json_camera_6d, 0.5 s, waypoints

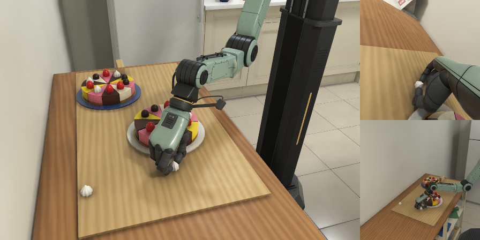R -21 131 837, -1 84 55, -54 46 -71, 9, tips 23 35 129, 24 74 131, 8 52 83, -14 49 74. Base. Camera 579, 1 -84 -55
{"arm": {"position": [-0.021, 0.131, 0.837], "rotation": [0.841, 0.303, -0.447, -0.540, 0.456, -0.707], "gripper": 0.009, "thumb": [0.023, 0.035, 0.129], "index": [0.024, 0.074, 0.131], "middle": [0.008, 0.052, 0.083], "ring": [-0.014, 0.049, 0.074]}, "base": [0.000, 0.000, 0.000]}

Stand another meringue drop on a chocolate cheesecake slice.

{"arm": {"position": [-0.021, 0.106, 0.820], "rotation": [0.841, 0.303, -0.447, -0.540, 0.455, -0.708], "gripper": 0.007, "thumb": [0.023, 0.037, 0.128], "index": [0.025, 0.071, 0.129], "middle": [0.008, 0.052, 0.083], "ring": [-0.014, 0.050, 0.074]}, "base": [0.000, 0.000, 0.000]}
